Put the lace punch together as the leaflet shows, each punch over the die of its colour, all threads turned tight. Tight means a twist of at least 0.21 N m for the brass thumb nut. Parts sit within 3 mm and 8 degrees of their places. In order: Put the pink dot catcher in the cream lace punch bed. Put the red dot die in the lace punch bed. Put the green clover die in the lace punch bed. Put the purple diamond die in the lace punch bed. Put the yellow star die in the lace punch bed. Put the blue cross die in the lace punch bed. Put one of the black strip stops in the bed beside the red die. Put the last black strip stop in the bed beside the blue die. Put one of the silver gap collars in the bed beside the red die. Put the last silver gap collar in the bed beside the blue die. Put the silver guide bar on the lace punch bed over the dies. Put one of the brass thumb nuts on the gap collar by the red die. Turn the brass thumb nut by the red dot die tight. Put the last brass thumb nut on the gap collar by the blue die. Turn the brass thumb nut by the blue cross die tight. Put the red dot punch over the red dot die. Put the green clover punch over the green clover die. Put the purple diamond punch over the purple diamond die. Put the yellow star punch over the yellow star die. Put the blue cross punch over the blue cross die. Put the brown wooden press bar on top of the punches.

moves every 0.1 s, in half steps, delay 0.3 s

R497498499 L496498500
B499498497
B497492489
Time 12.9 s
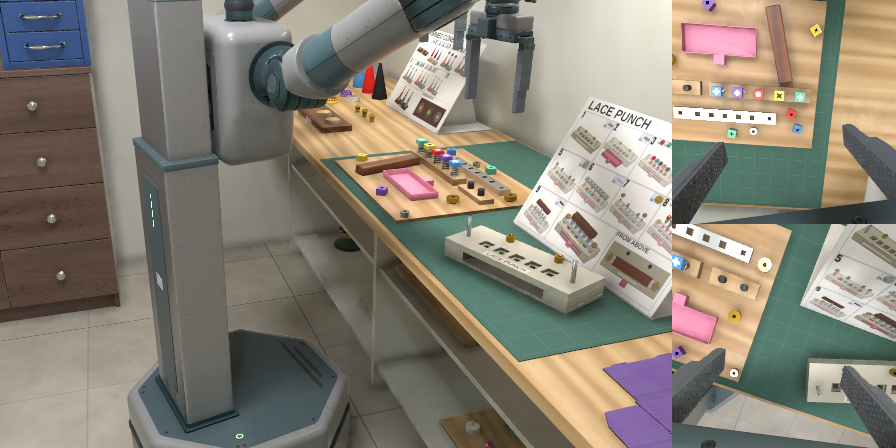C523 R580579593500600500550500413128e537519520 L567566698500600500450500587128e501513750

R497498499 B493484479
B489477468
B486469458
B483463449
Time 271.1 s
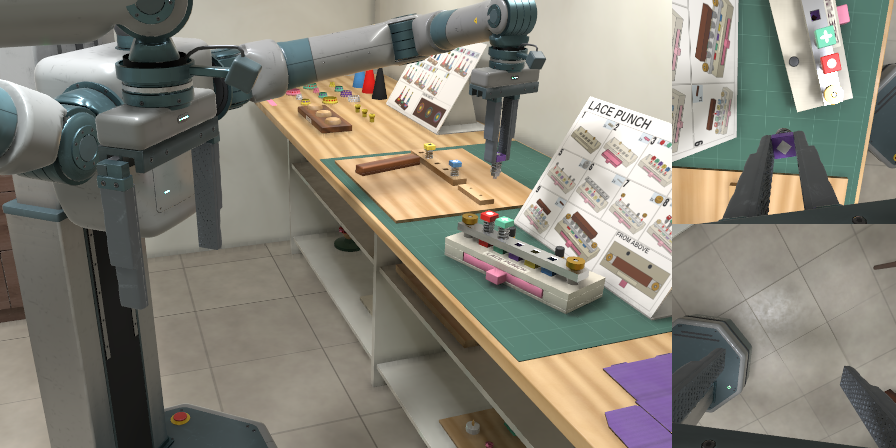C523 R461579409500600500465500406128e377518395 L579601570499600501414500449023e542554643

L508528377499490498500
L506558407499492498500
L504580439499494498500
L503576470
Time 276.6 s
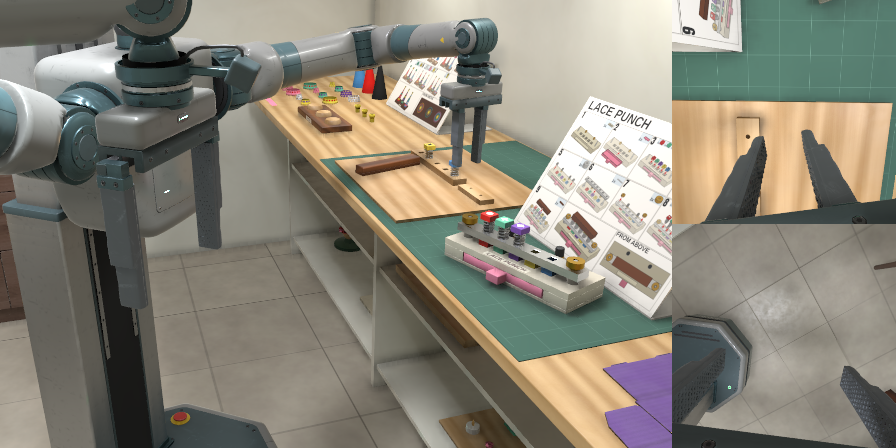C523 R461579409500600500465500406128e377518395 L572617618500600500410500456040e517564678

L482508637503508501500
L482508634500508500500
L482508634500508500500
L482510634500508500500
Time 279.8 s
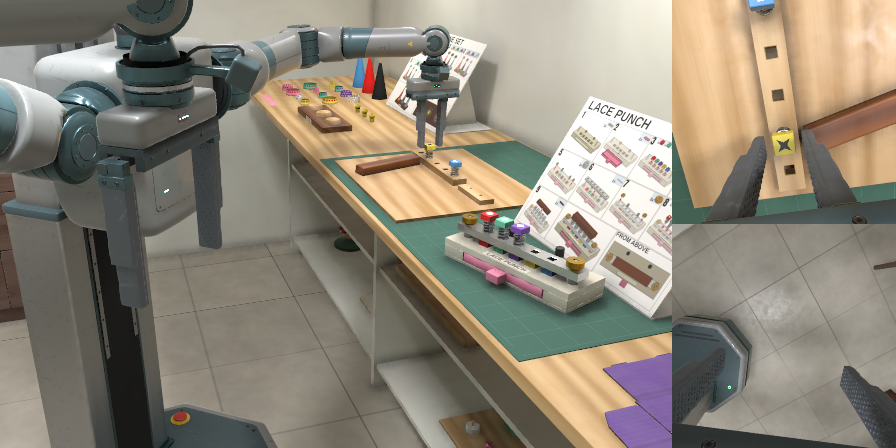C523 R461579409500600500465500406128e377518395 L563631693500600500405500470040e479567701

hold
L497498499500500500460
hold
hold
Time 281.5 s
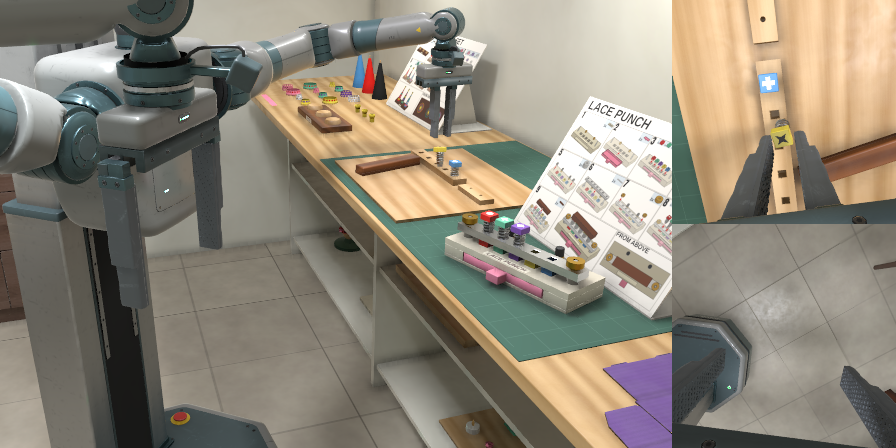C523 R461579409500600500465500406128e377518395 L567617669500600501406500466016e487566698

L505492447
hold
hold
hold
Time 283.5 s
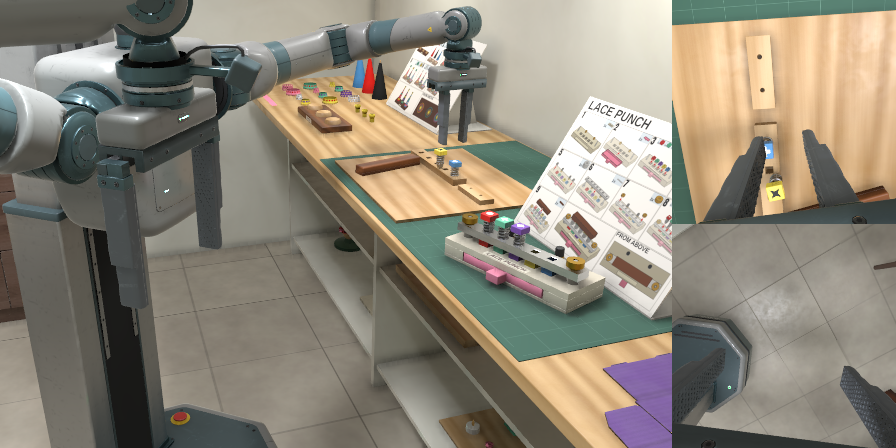C523 R461579409500600500465500406128e377518395 L570614647499600500407499462042e500565691

L489516577501492497500
L487522596501490497497
L485526597499490498500
L489526585500492500500
L492524562502494499500
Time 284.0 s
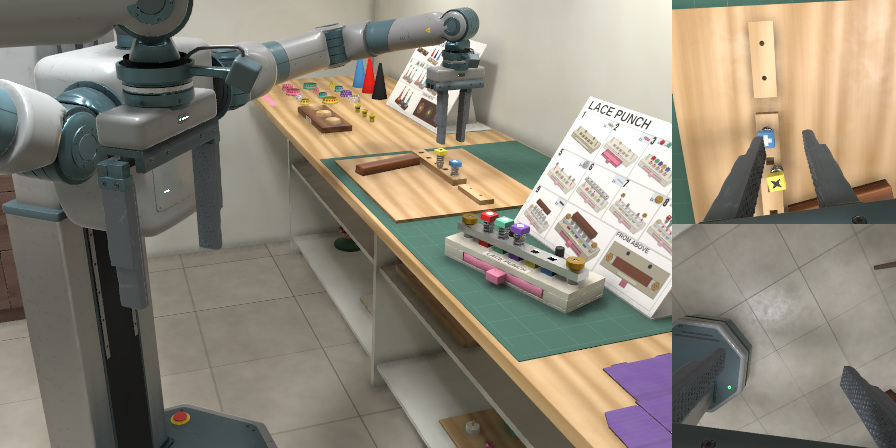C523 R461579409500600500465500406128e377518395 L569616653499600500408500460042e497566693

L496520538502496499500
L496512519
hold
hold
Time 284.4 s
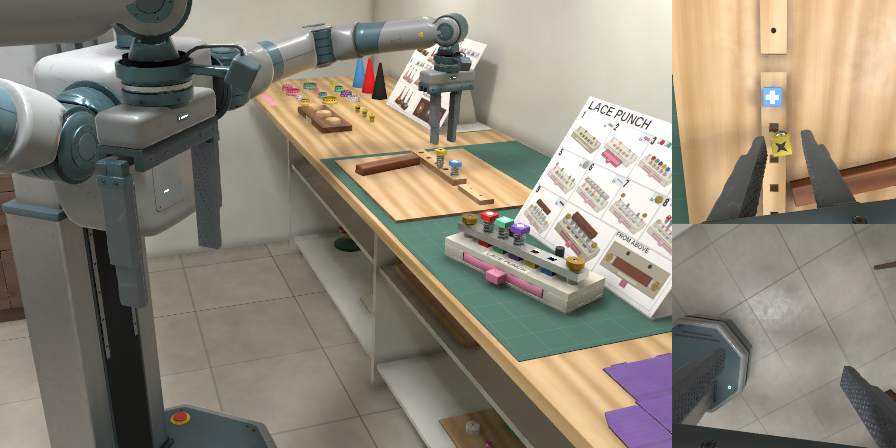C523 R461579409500600500465500406128e377518395 L567621668500600500410500456039e489566697

hold
hold
L499510498
L499522498
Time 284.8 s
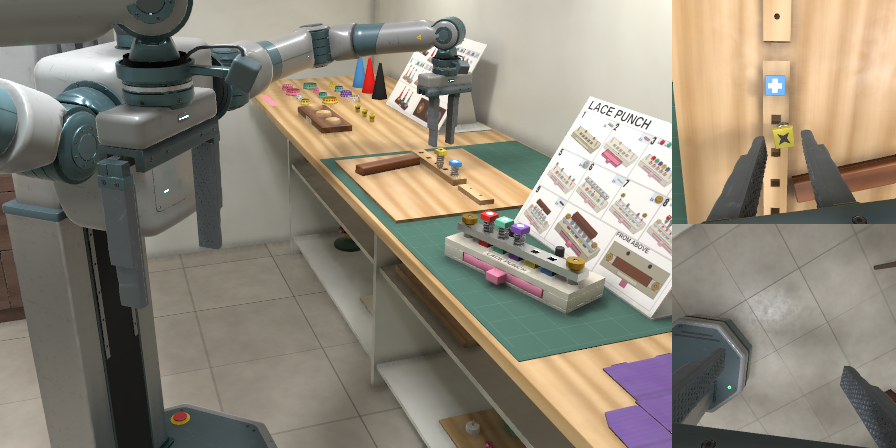C523 R461579409500600500465500406128e377518395 L567622671500600500411500455039e487566698

L499528498
L498524501
L498518501
L497514499
hold
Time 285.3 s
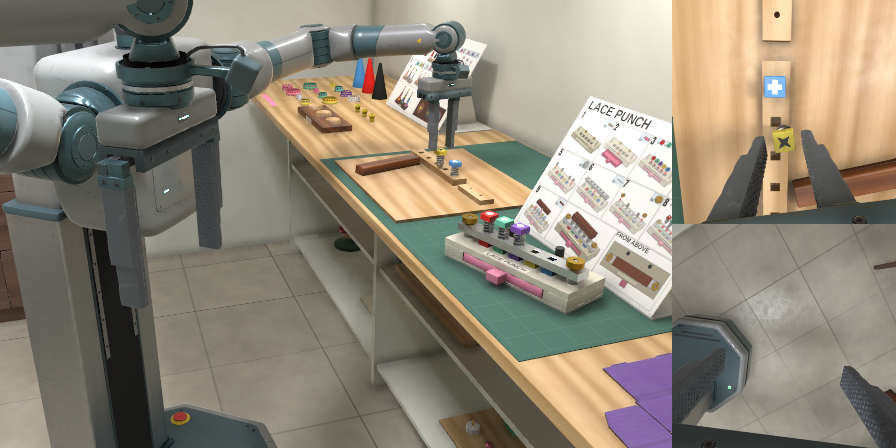C523 R461579409500600500465500406128e377518395 L567626671500600500411500455039e487566698

hold
hold
L498498501500500500461
hold
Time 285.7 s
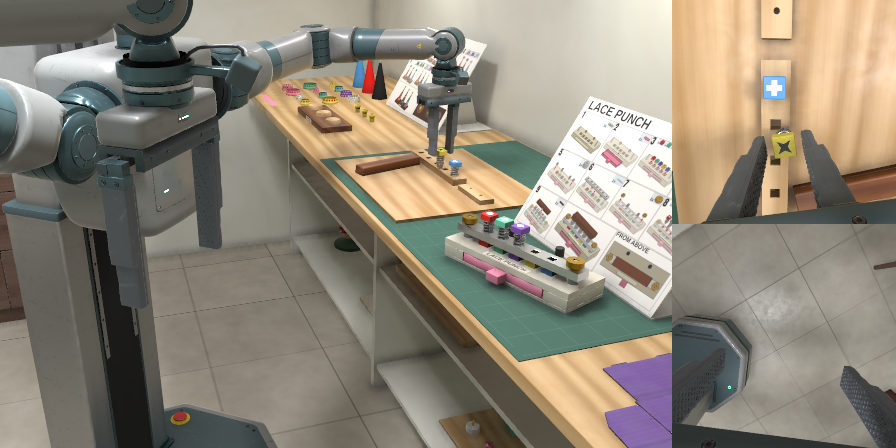C523 R461579409500600500465500406128e377518395 L567629671500600500411500455039e487566698

hold
hold
L497492499
L498470497
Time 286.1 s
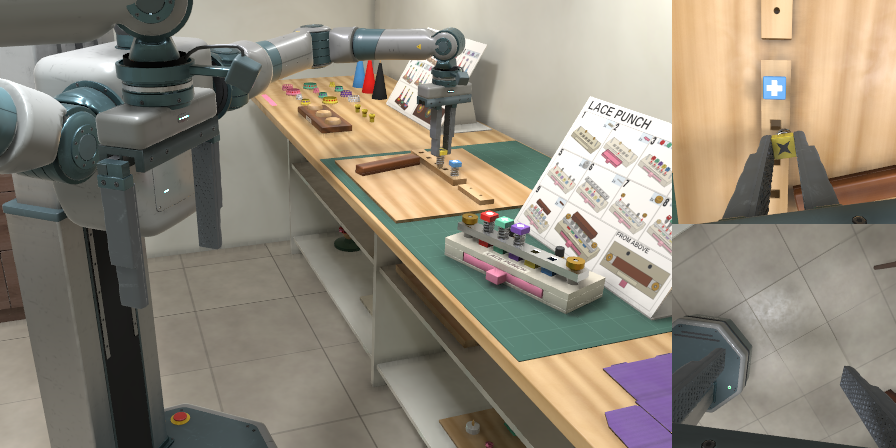C523 R461579409500600500465500406128e377518395 L567629671500600500411500455023e487566698

L499442487
L504422457499498498500
L509418424
L513436393500496500500
L518456373501496502500
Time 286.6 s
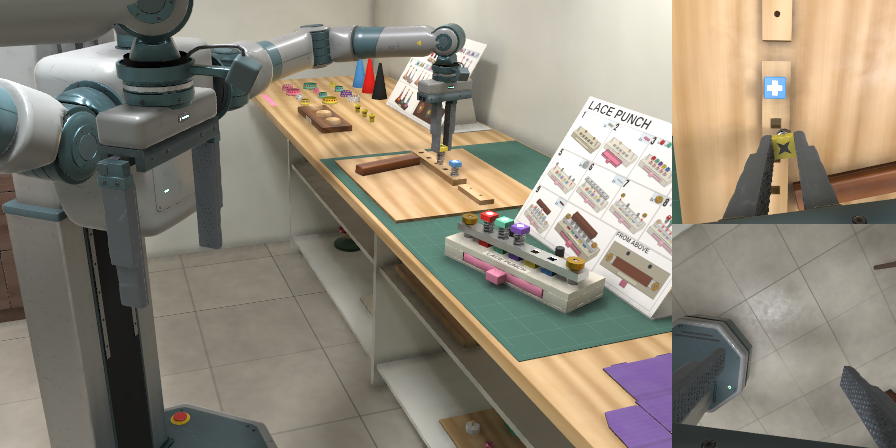C523 R461579409500600500465500406128e377518395 L567625670500600500411500455023e487566698

L517474365501496502500e581494452
L517480362500496500500e580492447
L515482361e580492443
L515482361497496499500e583494436
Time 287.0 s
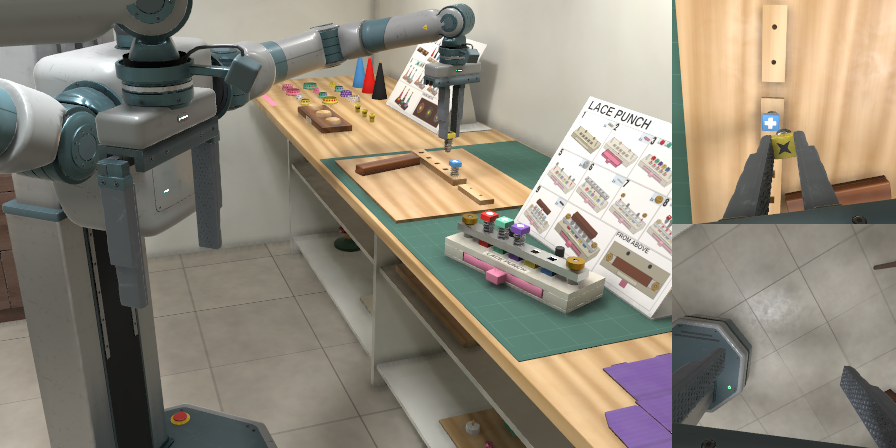C523 R461579409500600500465500406128e377518395 L570613654500600500412501453023e497566693

L516482360498496501500e585490428
L517482362498494501500e583488425
L517482362e581488419
L517482362499496498500e580494412
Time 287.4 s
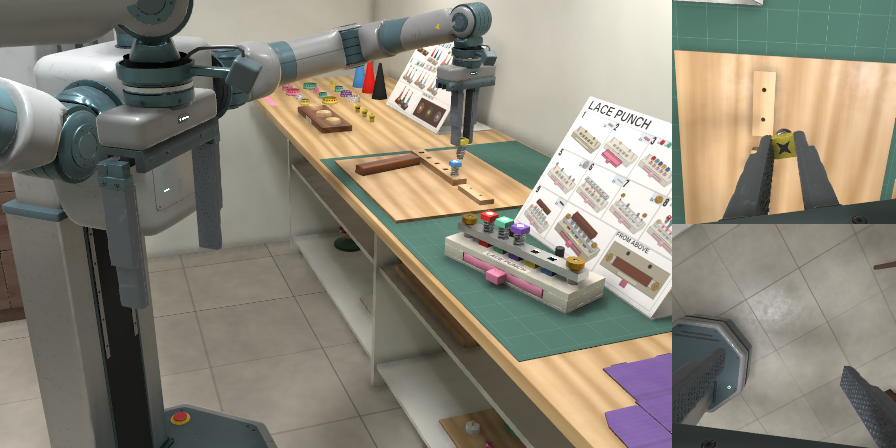C523 R461579409500600500465500406128e377518395 L573610630500600501413501451023e511565684

L517484362499496498500e579494404
L517484362499496498500e574488400
L517482362499496498500e566468398
L516480363499496498500e559460395
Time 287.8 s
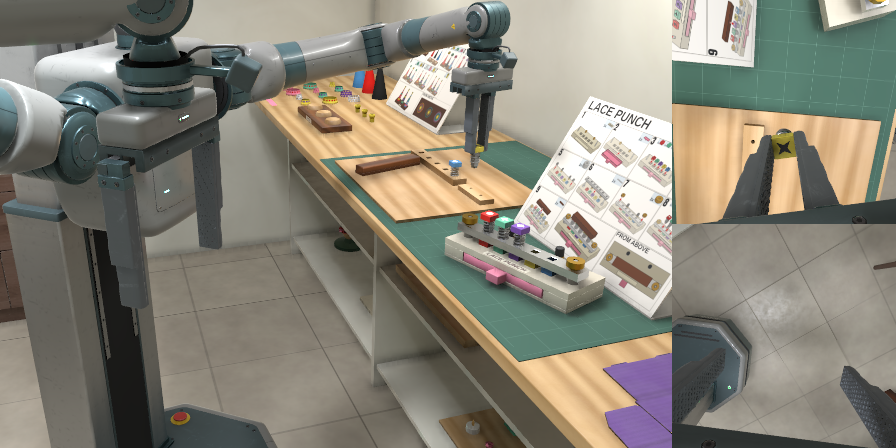C523 R461579409500600500465500406128e377518395 L577608606500600500414500448023e525562670

L517482365499496498500
L517482365500496500500
L518482363500496500500
L517482362499496498500e539472377
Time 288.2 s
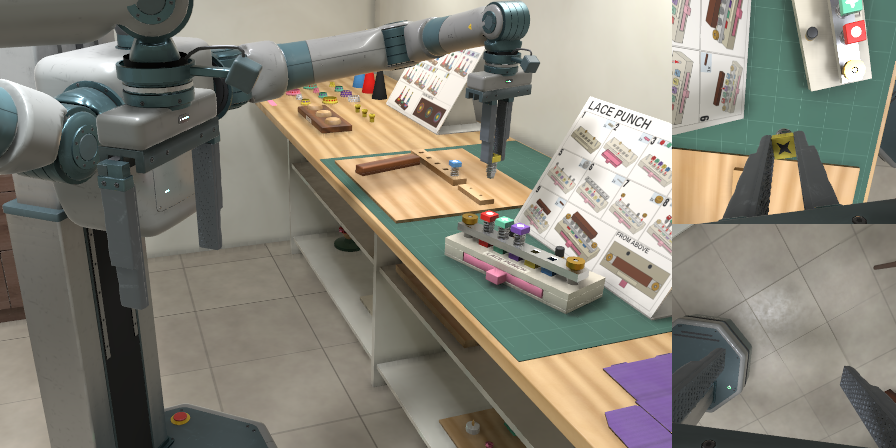C523 R461579409500600500465500406128e377518395 L580605582500600501416500446023e538558652

L516482363499496498500e531460372
L517484365499496498500e521464376
L516500367499496498500
L517522376499496498500
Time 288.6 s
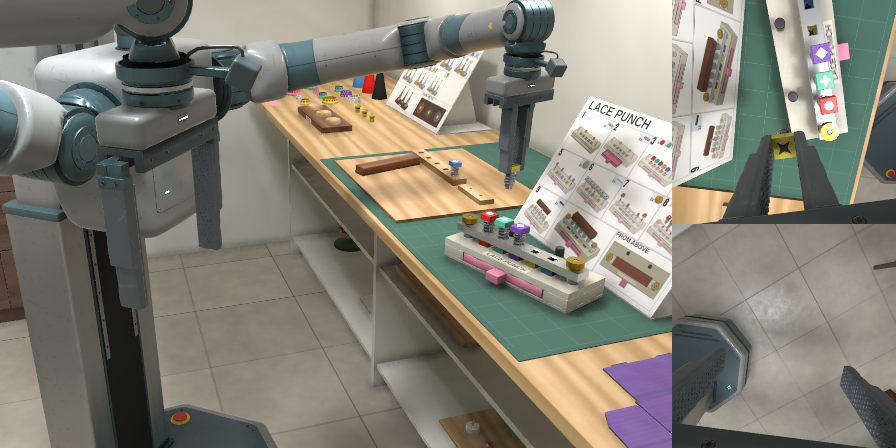C523 R461579409500600500465500406128e377518395 L584602558499600501417500444023e546554631

L513554404499496498500
L507578436
L504576469
L501558490
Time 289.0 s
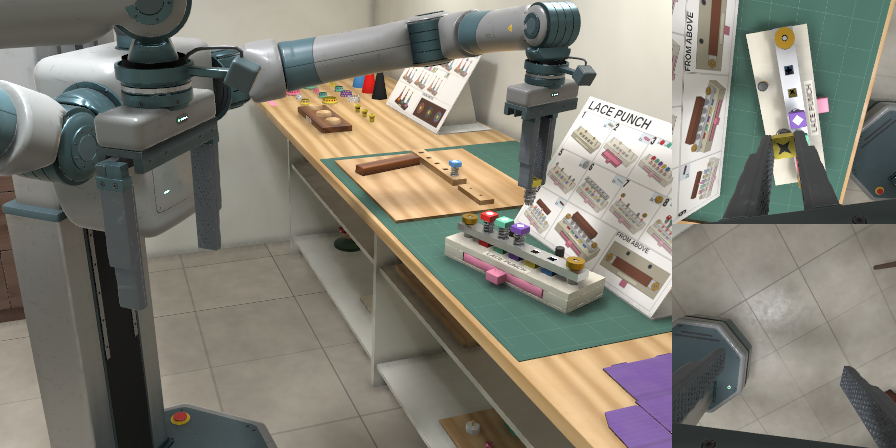C523 R461580409500600500465500406128e377518395 L587602534499600501419500442023e550550608

L500530500
hold
hold
hold
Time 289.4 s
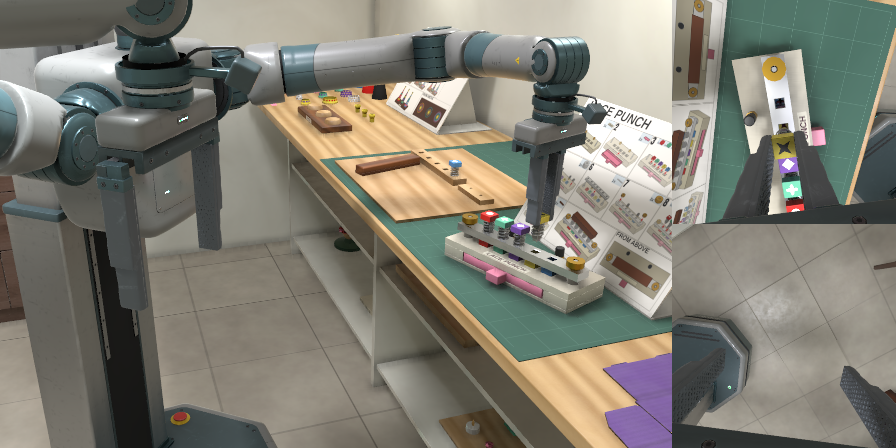C523 R461579409500600500465500406128e377518395 L588614525500600501419500441023e551556601

hold
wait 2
L499498506
hold
L499500506
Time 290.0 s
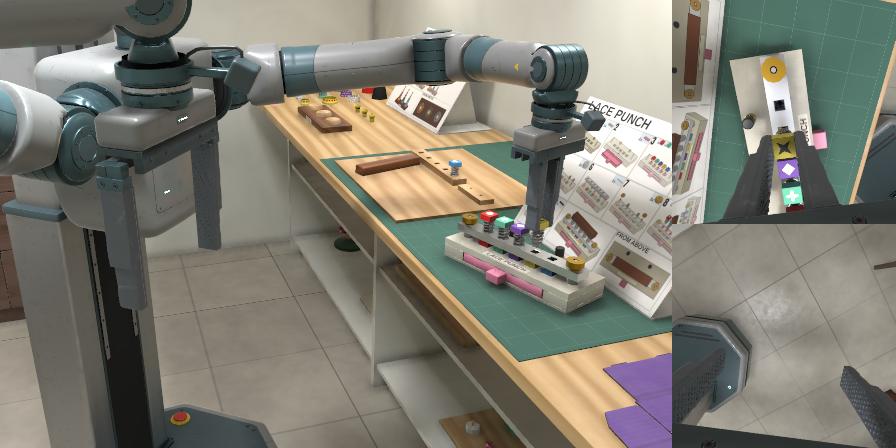C523 R461579409500600500465500406128e377519395 L588616525500600501419500441023e551557601

hold
hold
L498498504
hold
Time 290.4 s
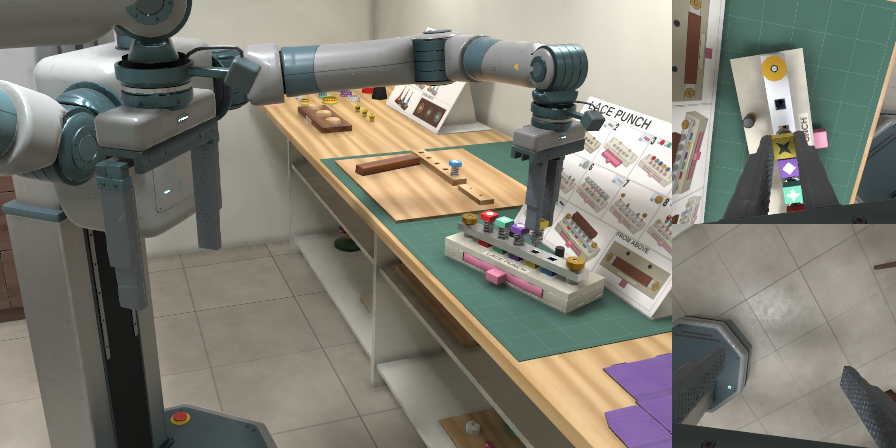C523 R461579409500600500465500406128e377519395 L588616525500600501419500441023e551557602

hold
L498500501
L498504501497498499500
L498510501
L499514503
L499518503500500500500
L498518501
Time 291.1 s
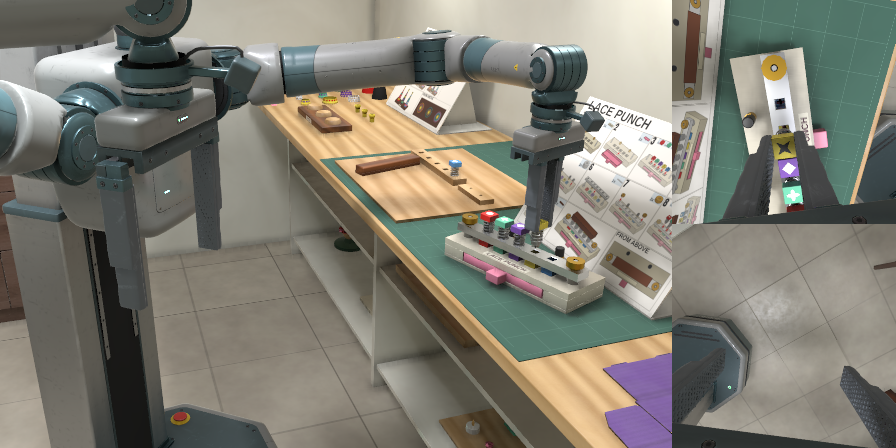C523 R461579409500600500465500406128e377519395 L588617525500600500419500441023e551557602

L497518499
L497516499
hold
hold
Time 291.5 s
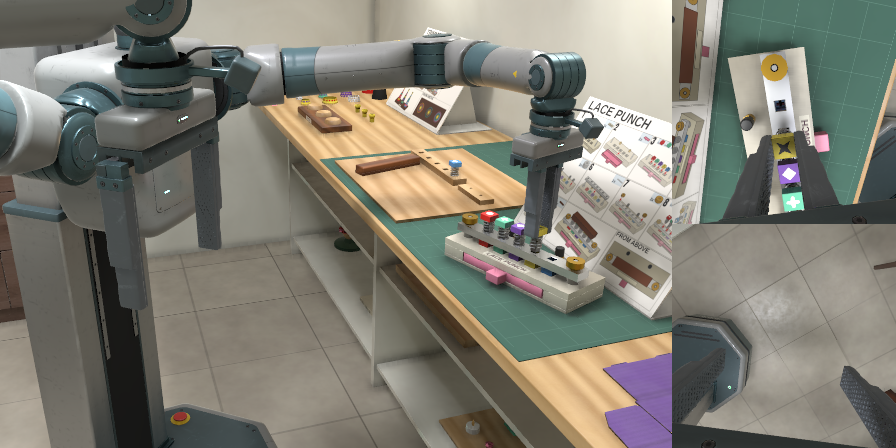C523 R461579409500600500465500406128e377519395 L588620526500600500420500440023e551559602

hold
L497502502498500501517
hold
hold
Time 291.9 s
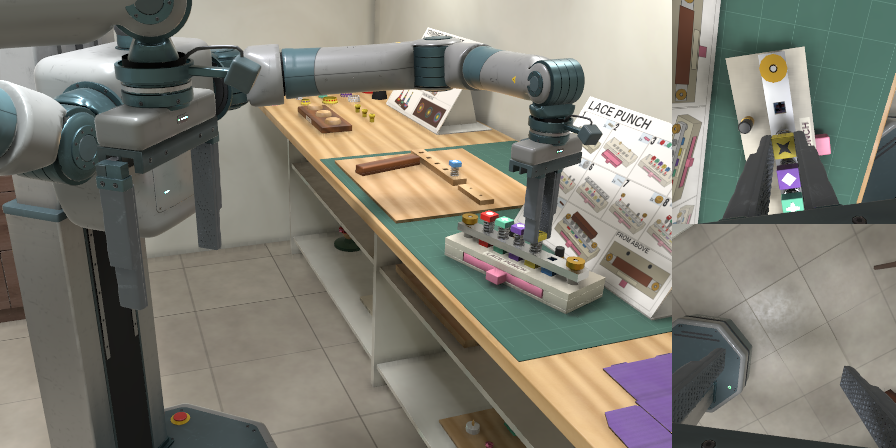C523 R461579409500600500465500406128e377519395 L588622525501600500420501440023e551560602

L499498503500500500500
L499488503
L499466503
L497450514
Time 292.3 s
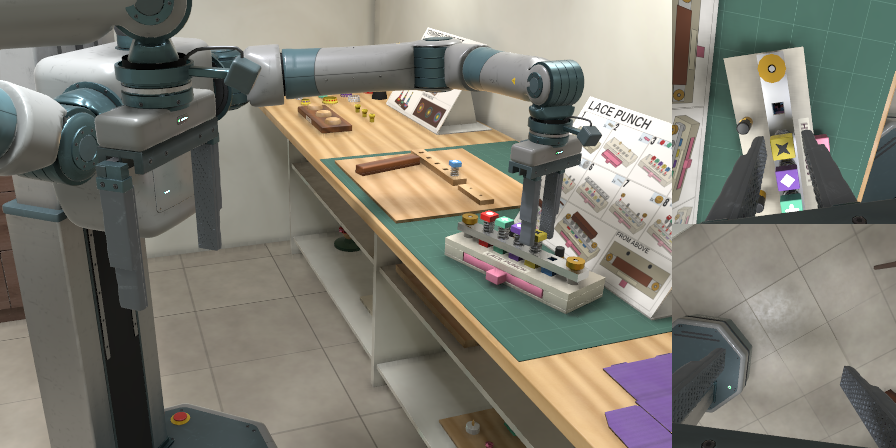C523 R461580409500600500465500406128e377519395 L588622525500600500420500441040e552560603

L494446539500502500500
L492456574500504500500
L489474603500506500500
L489488622498508501500
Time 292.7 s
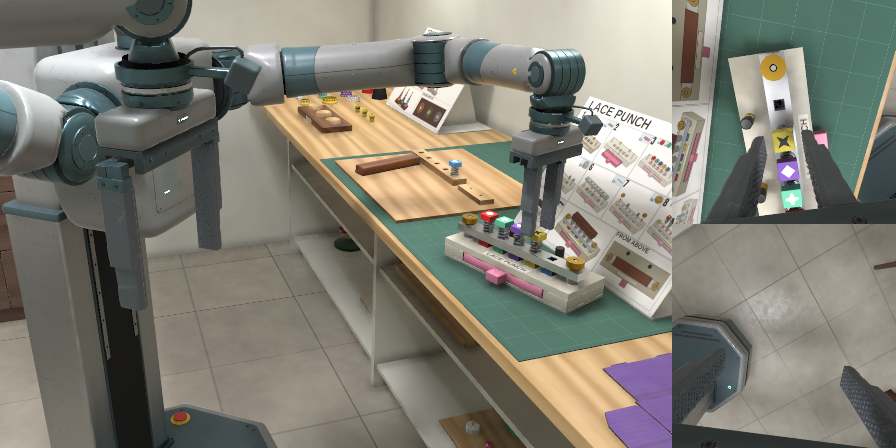C523 R461580409500600500465500406128e377519395 L588617526500600500420500441040e551558603

L487498631498508501500
L486504632501510502500
L484508633501510502500e466506616
L484510633501510502500
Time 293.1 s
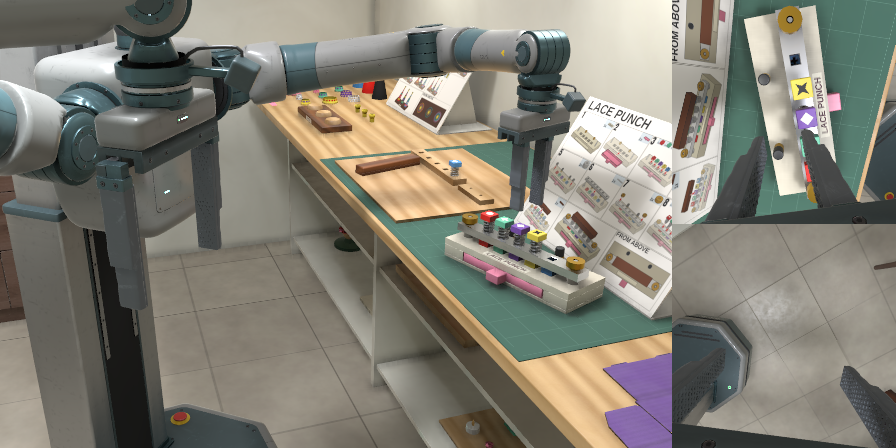C523 R461579409500600500465500406128e377519395 L586613543501600499417500444040e550556617

L487510633501508502500
L487510633501508502500
L486510632500508500500
L486510632500510500500
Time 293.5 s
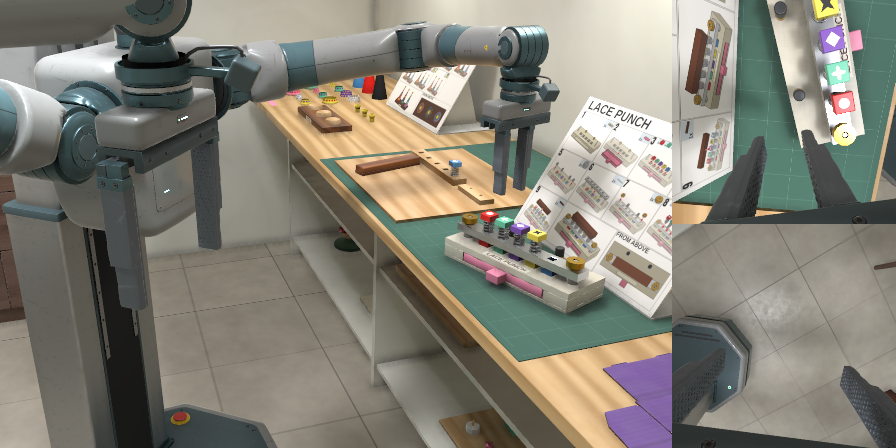C523 R461579409500600500465500406128e377518395 L584614566500600499414500449040e544557638

L486512632500510500500
L486512632501510502500
L486512632501508502500
L486510632501508502500
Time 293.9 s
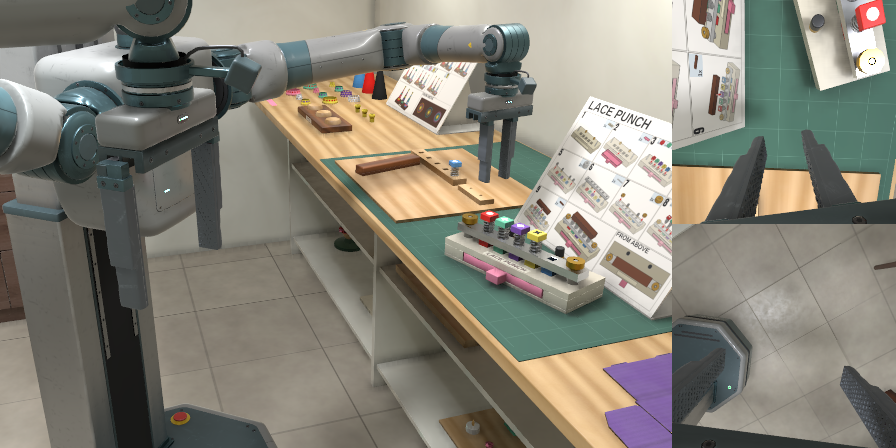C523 R461579409500600500465500406128e377518395 L581616589501600499411500453040e535560657

L486510632502508499500
L485510630502508499500
L485510630502510499500
L486512632500510500500
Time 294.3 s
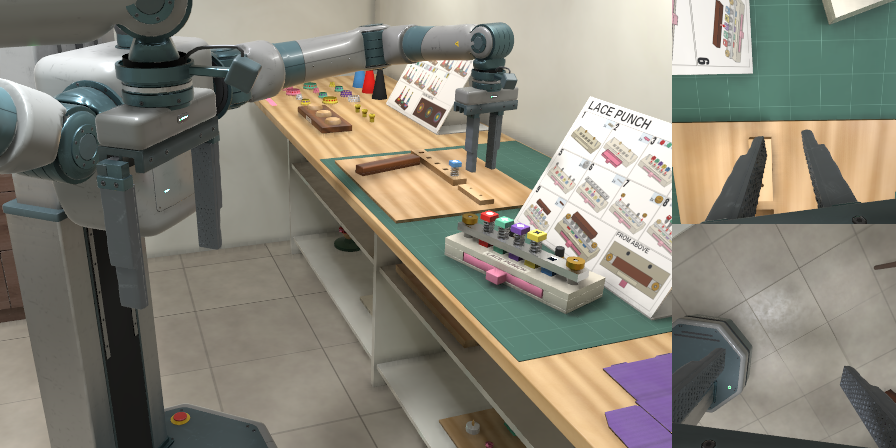C523 R461579409500600500465500406128e377518395 L579619612500600499409500458040e523563672

L486512632500510500500
L485514627500508500500
L485516616503508501500
L488518597503506501500
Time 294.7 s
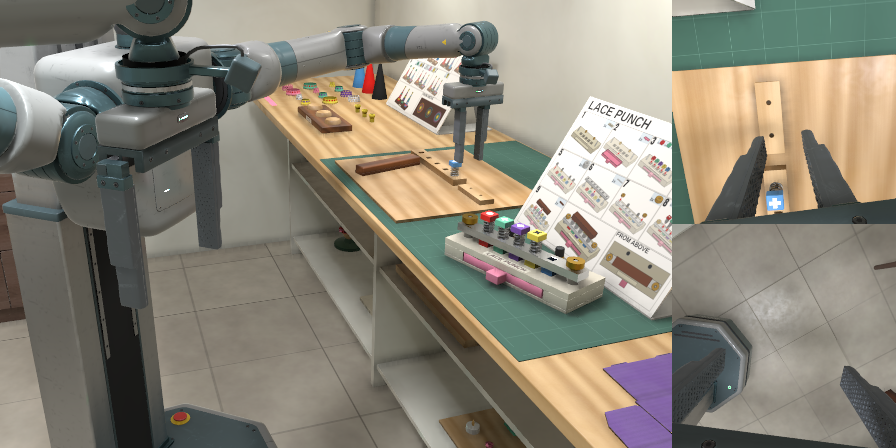C523 R461579409500600500465500406128e377518395 L577621635500600499407500464040e510565684

L493518568
L495516541
L497508518
L497502507
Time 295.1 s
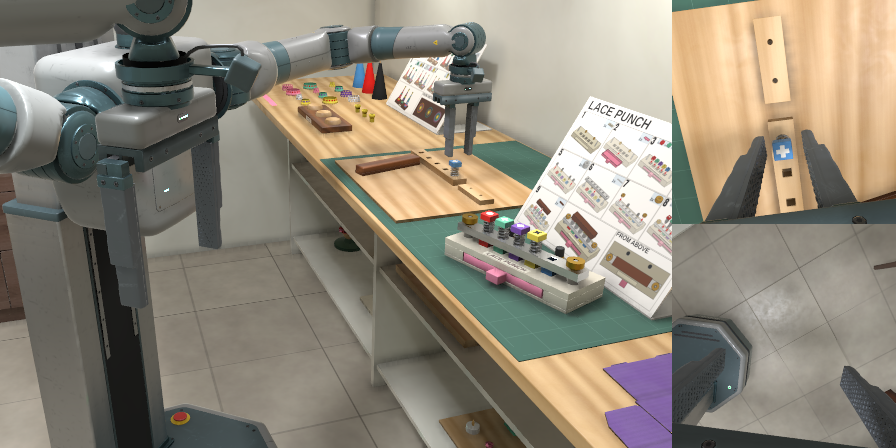C523 R461579409500600500465500406128e377518395 L575624654500600500405500468040e500566691

hold
hold
hold
hold
hold
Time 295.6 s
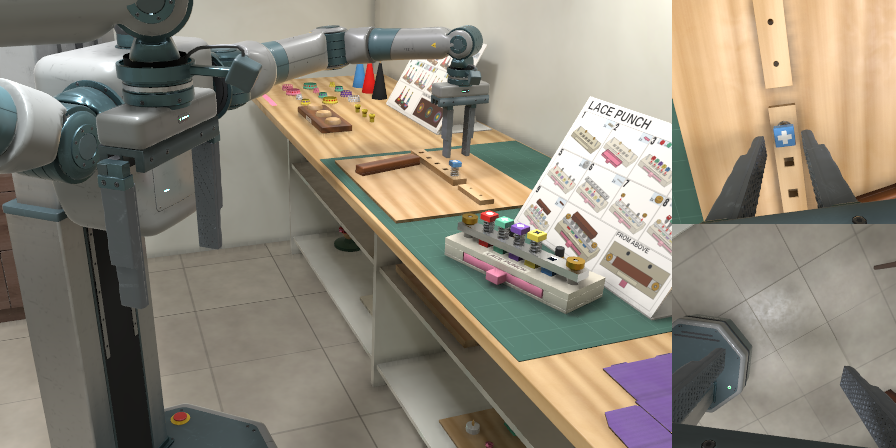C523 R461579409500600500465500406128e377518395 L574626658500600500405500468040e497566693

L498496497
hold
hold
L499498498
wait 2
L497512499500504500500e500512500
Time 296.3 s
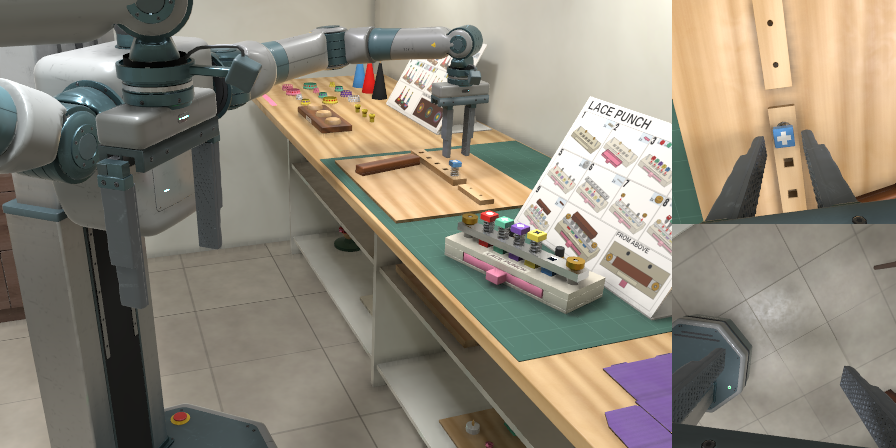C523 R461579409500600500465500406128e377518395 L574626657500600500405500468040e497566693

L497524499500506500500
L497530499
L497524499
L497518499
L497512499
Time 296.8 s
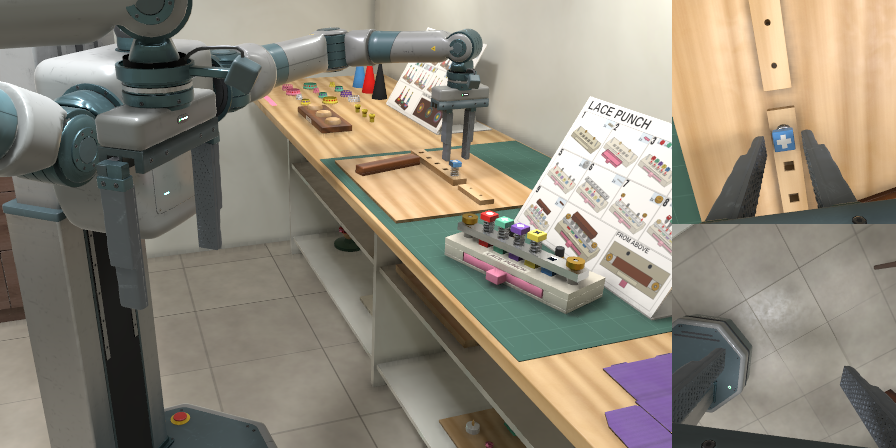C523 R461579409500600500465500406128e377519395 L574628657500600500405500470040e498568693

L498506501
hold
hold
hold
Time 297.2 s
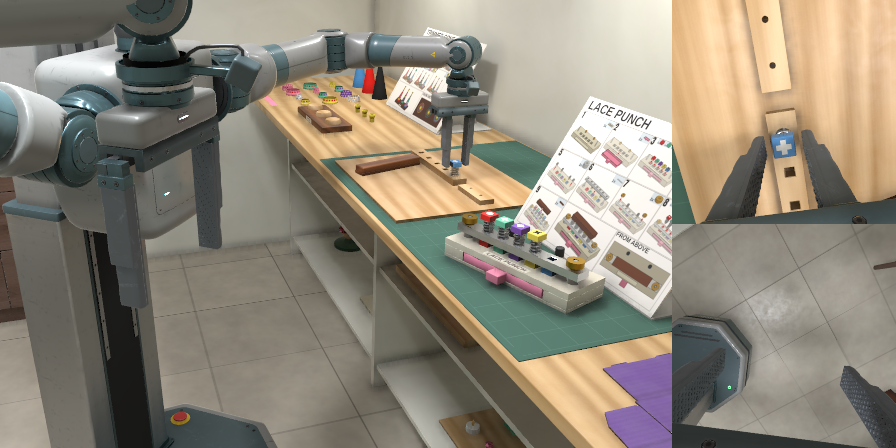C523 R461579409500600500465500406128e377519395 L574632657500600500404500471040e497568693

L497498499499500498460
hold
hold
hold
L497484499
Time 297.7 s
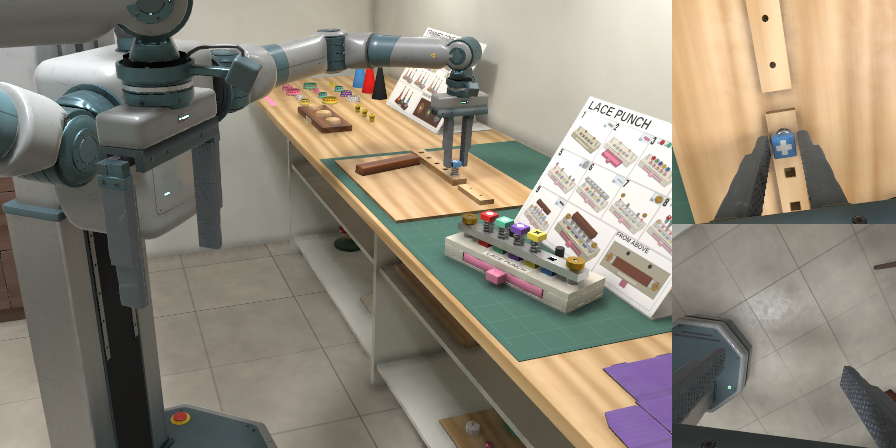C523 R461579409500600500465500406128e377519395 L574632657500600500404500471023e497568693

L499458498
L502436480
L504426450500498500500
L508436415501494502500
L513450388501492502500
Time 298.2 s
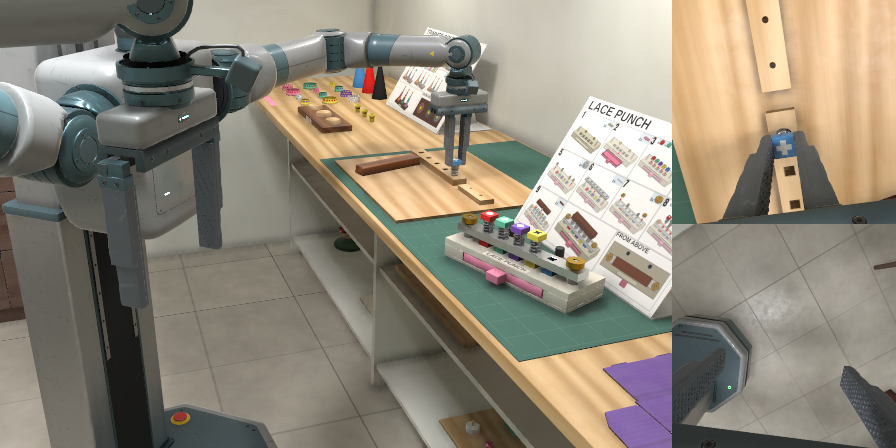C523 R461579409500600500465500406128e377519395 L574630657500600500404500471023e497568693

L516466374501492502500
L514474368500492500500
L515476366500492500500e576486436
L515476366499492498500
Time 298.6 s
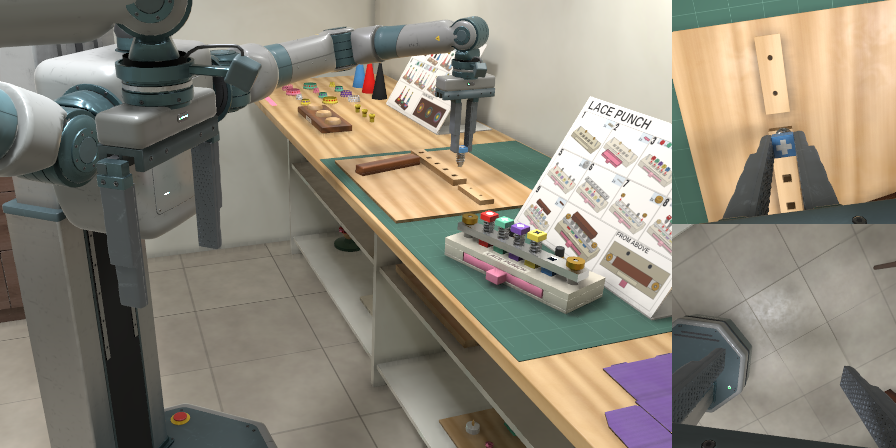C523 R461579409500600500465500406128e377519395 L576619645500600500405500468023e504567688

L515476366497492499500
L515476366498492501500
L516476367498490501500
L516476367500490500500
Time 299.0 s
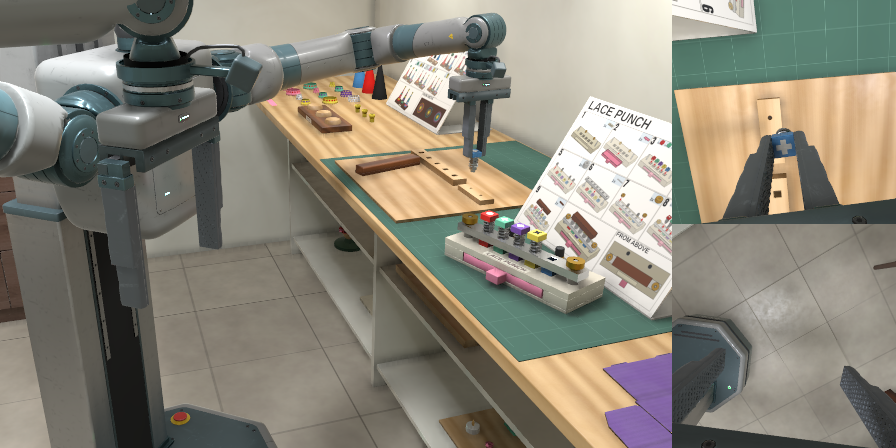C523 R461579409500600500465500406128e377519395 L579615622500600501407500463023e518565678

L515476366499492498500
L513476367499492498500e562480400
L513478367499492498500e557480396
L514478368499490498500e553478392
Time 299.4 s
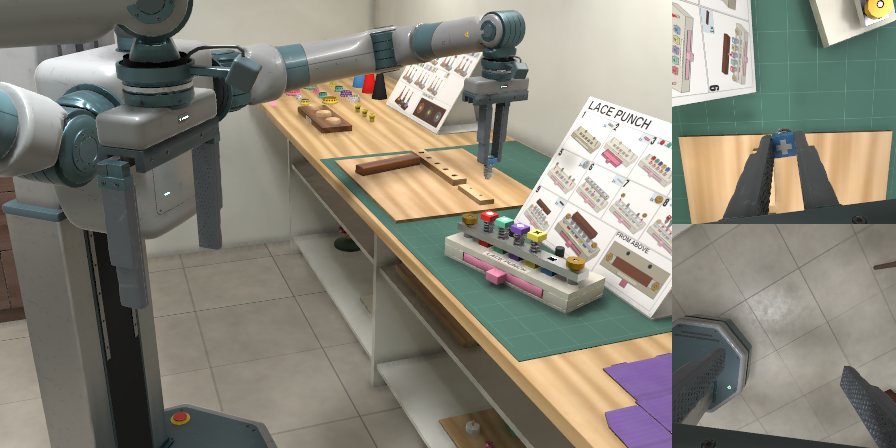C523 R461579409500600500465500406128e377519395 L582611599499600500409499458023e531563663

L516476367499492498500
L516476367500492500500
L516476367500492500500
L516478367499490498500
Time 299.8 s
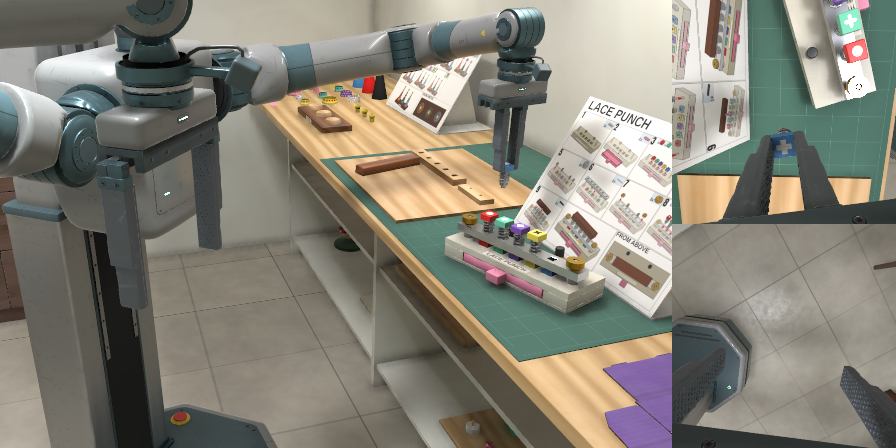C523 R461579409500600500465500406128e377519395 L585607575500600500411500453023e541560645

L516478367499490498500
L514478368499492498500
L514488371499492498500
L514506376499492498500
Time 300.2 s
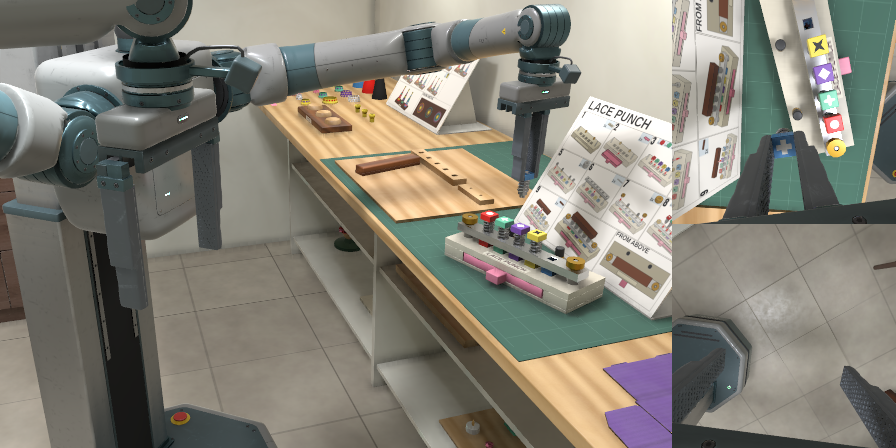C523 R461579409500600500465500406128e377519395 L589604552499600500414499449023e548556624

L512534395499492498500
L509564424499492498500
L506576456
L503566482
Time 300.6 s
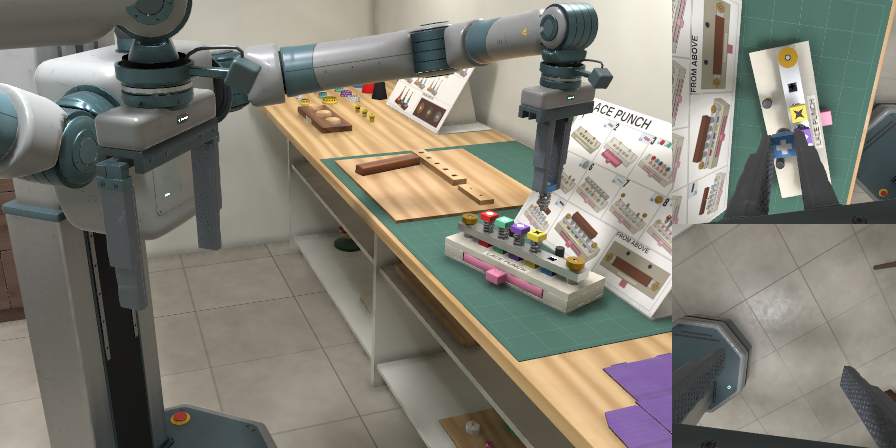C523 R461579409500600500465500406128e377519395 L591602529499600500417499444023e551553601

L501542497
L499520503499500498500
hold
hold
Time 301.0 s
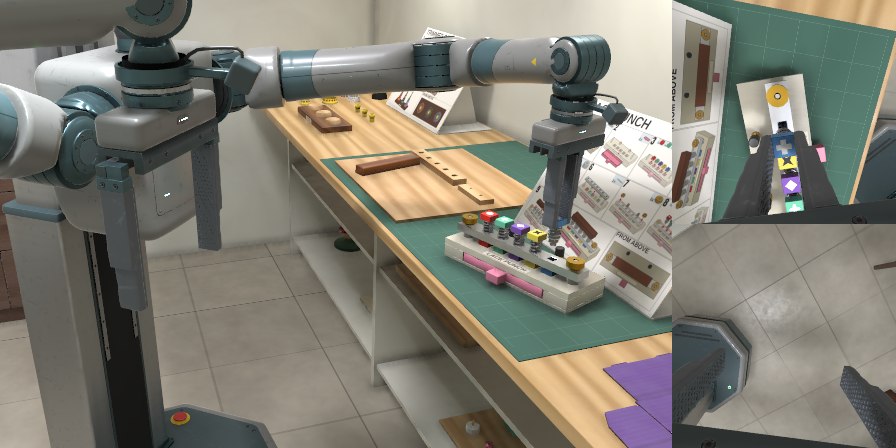C523 R461580409500600500465500406128e377519395 L593613518499600500419500441023e551559591

hold
hold
hold
hold
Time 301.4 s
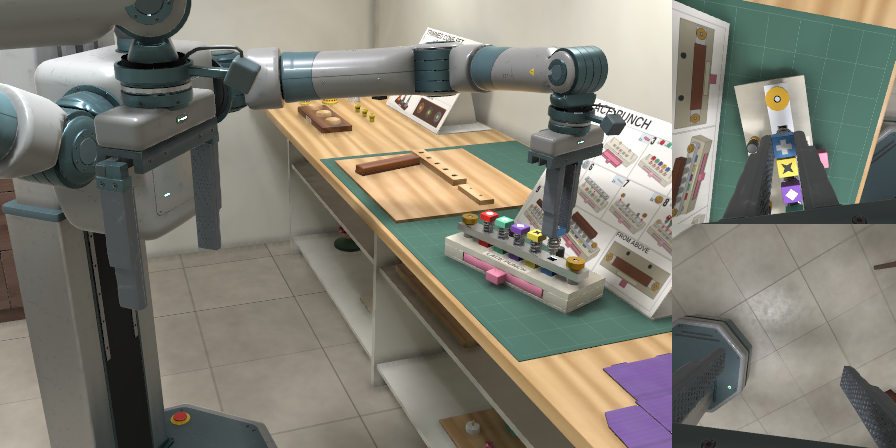C523 R461579409500600500465500406128e377519395 L593616518500600500419500441023e551561591

L499498506
hold
hold
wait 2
L499502503
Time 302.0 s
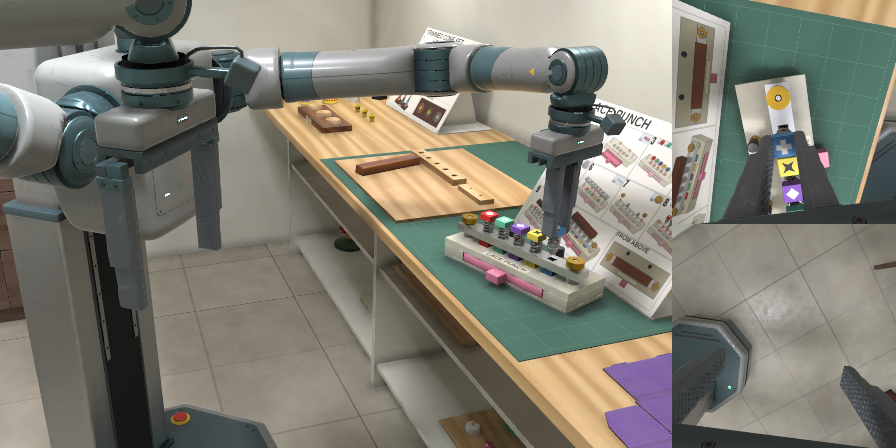C523 R461579409500600500465500406128e377519395 L593616518500600500419500441023e551561592

L499506503
L499510503500498500500
L499514503
L498516504
L497518502
L497518502
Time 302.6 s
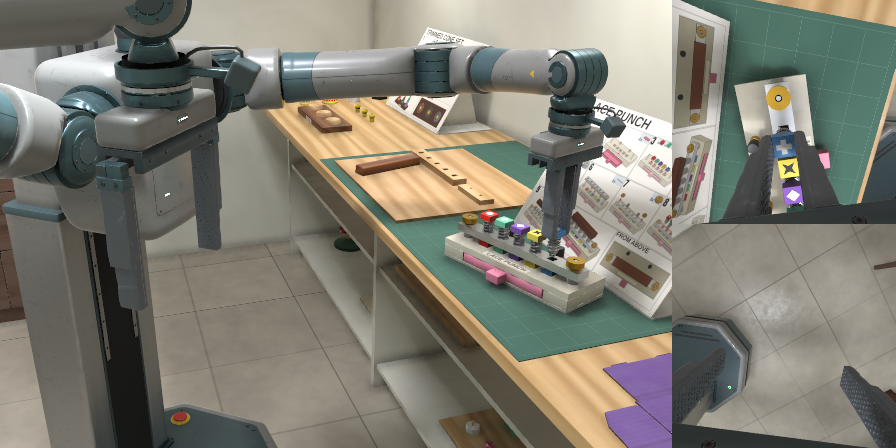C523 R461579409500600500465500406128e377519395 L593617518500600500419500441023e551561592

L495518503
hold
hold
hold
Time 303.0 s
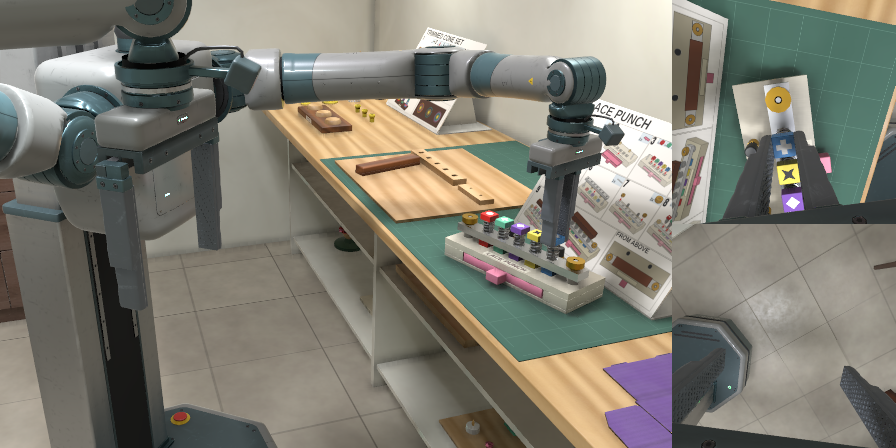C523 R461579409500600500465500406128e377519395 L593620518500600500420500441023e551563592

L499498503500500500500
hold
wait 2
L497498502500500500511
hold
